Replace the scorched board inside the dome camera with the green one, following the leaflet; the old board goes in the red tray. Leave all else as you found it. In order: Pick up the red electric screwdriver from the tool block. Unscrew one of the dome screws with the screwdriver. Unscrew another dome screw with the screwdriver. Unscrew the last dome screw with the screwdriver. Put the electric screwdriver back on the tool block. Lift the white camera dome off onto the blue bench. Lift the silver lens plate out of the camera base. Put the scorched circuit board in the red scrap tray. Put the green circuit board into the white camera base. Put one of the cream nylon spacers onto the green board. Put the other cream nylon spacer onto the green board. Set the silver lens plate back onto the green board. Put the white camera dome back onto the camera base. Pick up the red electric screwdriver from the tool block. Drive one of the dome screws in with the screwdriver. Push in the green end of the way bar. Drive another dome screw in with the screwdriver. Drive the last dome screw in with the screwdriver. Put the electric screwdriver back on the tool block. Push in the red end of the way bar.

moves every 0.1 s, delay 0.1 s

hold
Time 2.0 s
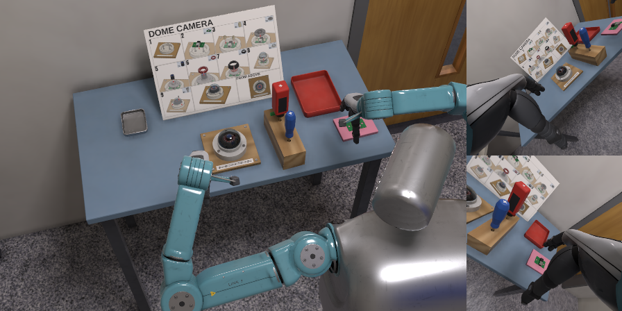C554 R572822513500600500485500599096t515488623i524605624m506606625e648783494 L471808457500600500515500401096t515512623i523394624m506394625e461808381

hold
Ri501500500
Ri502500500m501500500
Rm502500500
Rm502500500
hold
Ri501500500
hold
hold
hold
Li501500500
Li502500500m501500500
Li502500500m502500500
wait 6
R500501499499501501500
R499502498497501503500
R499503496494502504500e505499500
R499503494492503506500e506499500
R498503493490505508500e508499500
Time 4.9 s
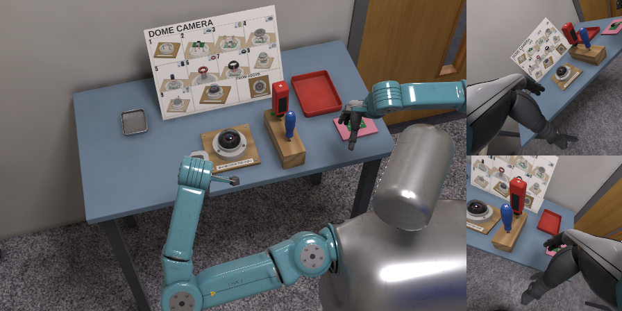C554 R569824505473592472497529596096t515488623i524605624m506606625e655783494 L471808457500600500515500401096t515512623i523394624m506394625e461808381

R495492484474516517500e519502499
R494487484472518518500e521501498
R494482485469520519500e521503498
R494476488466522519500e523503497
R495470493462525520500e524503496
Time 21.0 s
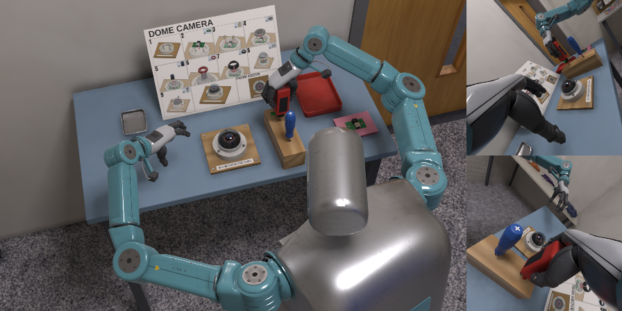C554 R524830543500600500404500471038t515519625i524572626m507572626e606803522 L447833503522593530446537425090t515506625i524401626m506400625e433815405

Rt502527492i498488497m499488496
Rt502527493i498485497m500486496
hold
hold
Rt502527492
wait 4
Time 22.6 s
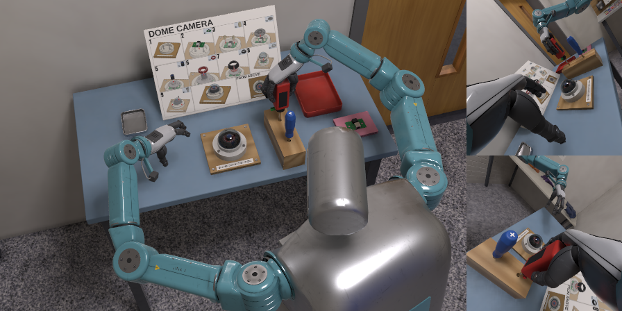C554 R524822544500600500404500471036t515522624i523573625m507573625e604799522 L447833503522593530446537425090t515506625i524401626m506400625e433815405

R486461490500507500500
R473474481500515500500
R467488477500519500500e489489497
R466498477500519500500e489492497
R467505477500519500500e488494497
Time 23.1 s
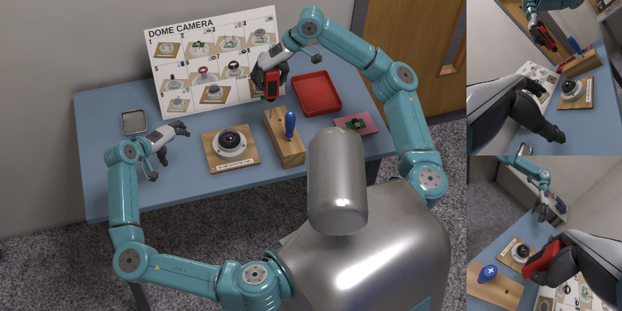C554 R513806536500600500400500492036t515522624i523573625m507573625e596789520 L447833503522593530446537425090t515506625i524401626m506400625e433816405

R468508478500519501500e486496497
R471511480500517501500e487495496
R475513482500515501500e486497496
R483517488500512500500
R489519493500508500500
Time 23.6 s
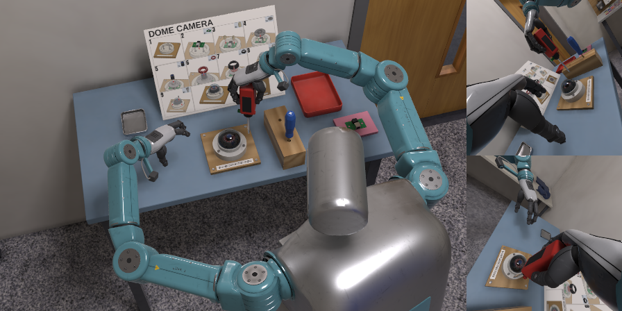C554 R499811527500600500402500521036t515522624i523573625m507573625e590787518 L447833503522593530445537425090t515506625i524401626m506400625e433815405

R496515497
R499509499
hold
R500501500
hold
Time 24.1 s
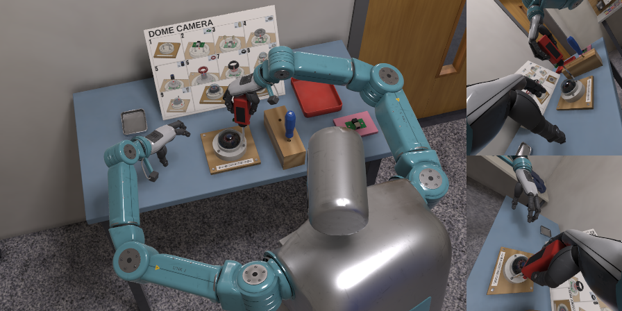C554 R496818525500600500404500528036t515522624i523573625m507573625e589790519 L447833503522593530445537425090t515506625i524401626m506400625e433815405

hold
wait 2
R501502500
R501505501
R501507501
R500506500
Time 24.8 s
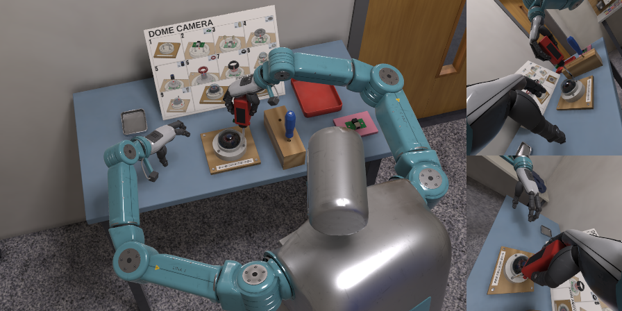C554 R496820525500600500404500528036t515522624i523573625m507573625e589791519 L447833503522593530446537425090t515506625i524401626m506400625e433815405

R500506499
R500505500
R500505500
R500507500
R500508500
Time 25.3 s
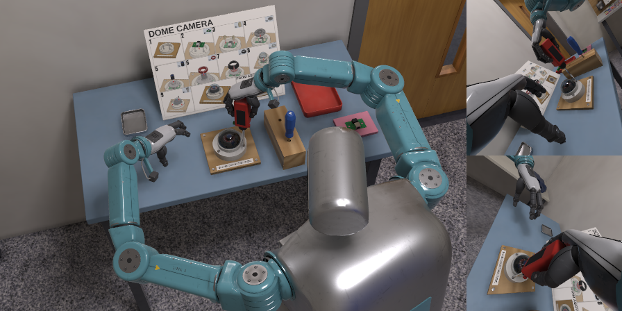C554 R496822525500600500404499528036t515522624i523573625m507573625e589792519 L447833503522593530445537425090t515506625i524401626m506400625e433815405

R501509500
hold
hold
R500509501
hold
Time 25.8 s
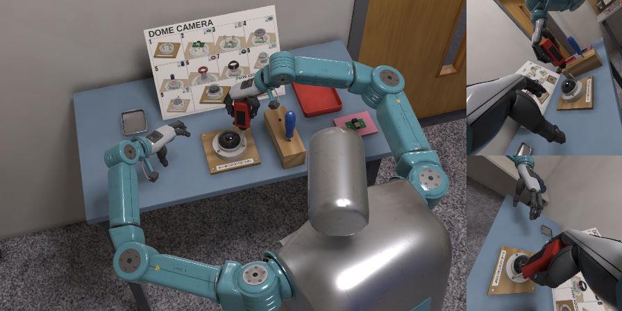C554 R496822525499600500404499528036t515522624i523573625m507573625e590793519 L447833503522593530445537425090t515506625i524401626m506400625e433815405

hold
hold
hold
hold
hold
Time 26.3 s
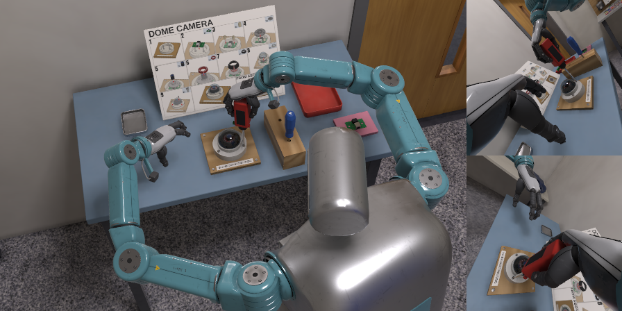C554 R496822525499600500404499528036t515522624i523573625m507573625e589793519 L447833503522593530445537425090t515506625i524401626m506400625e433815405

hold
hold
hold
hold
hold
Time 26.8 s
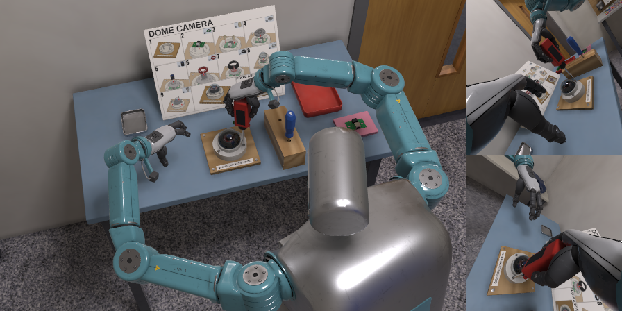C554 R496822525499600500404499528036t515522624i523573625m507573625e589793519 L447833503522593530445537425090t515506625i524401626m506400625e433815405

hold
hold
hold
hold
hold
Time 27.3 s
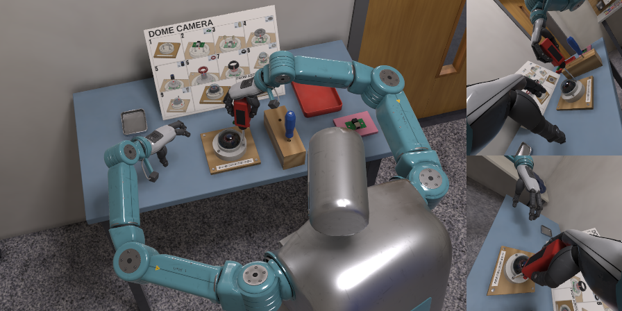C554 R496822525499600500404499528036t515522624i523573625m507573625e589792519 L447833503522593530445537425090t515506625i524401626m506400625e433815405

hold
hold
hold
hold
hold
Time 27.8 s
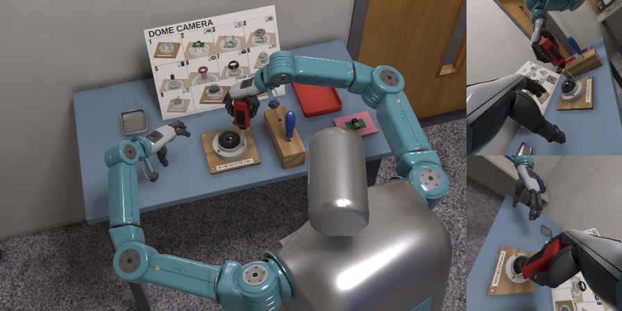C554 R496822525499600500404499528036t515522624i523573625m507573625e589793519 L447833503522593530445537425090t515506625i524401626m506400625e433815405

hold
hold
hold
hold
hold
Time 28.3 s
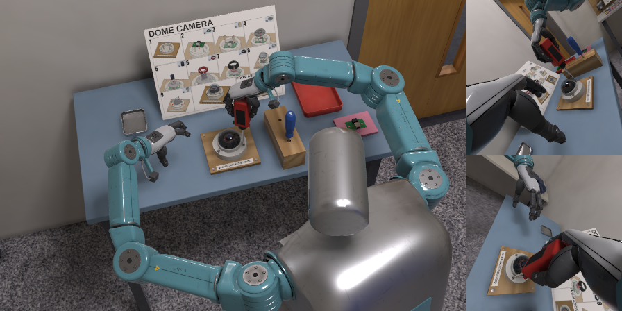C554 R496822525499600500404499528036t515522624i523573625m507573625e589793519 L447833503522593530445537425090t515506625i524401626m506400625e433815405

R501507501
R501503501
R500499501
R500495500
R500491500
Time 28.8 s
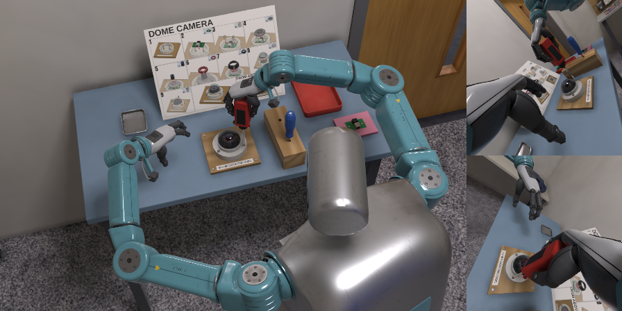C554 R496821525500600500404500528036t515522624i523573625m507573625e589792519 L447833503522593530446537425090t515506625i524401626m506400625e433815405

R500487500
R499480501
R497473503
R490467508500501500500
R483466516
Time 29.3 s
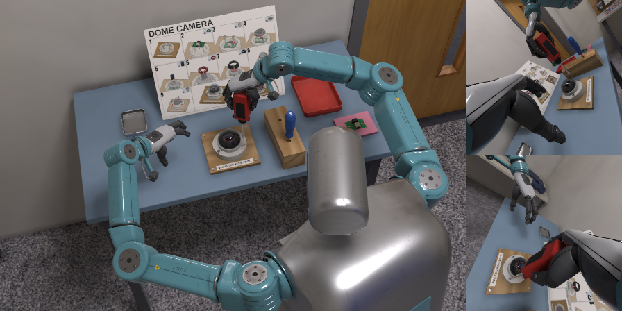C554 R495813526500600500404500528036t515522624i523573625m507573625e587788518 L447833503522593530445537425090t515506625i524401626m506400625e433815405

R475480523501501500500e467486484
R471499527e465493482
R476517523501501500500
R485525515
R493528508
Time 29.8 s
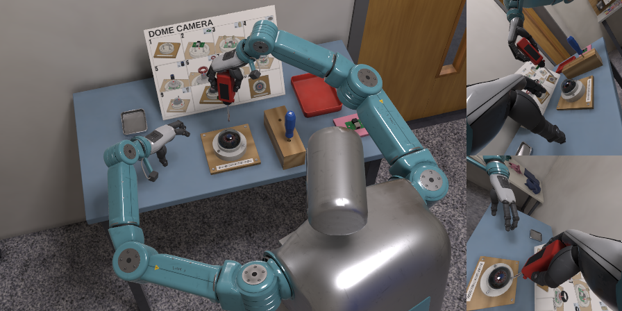C554 R484807537500600500404500529036t515522624i523573625m507573625e571783511 L447833503522593530446537425090t515506625i524401626m506400625e433815405

R497523504
R499516501
R500509499
R500503499
R500501500
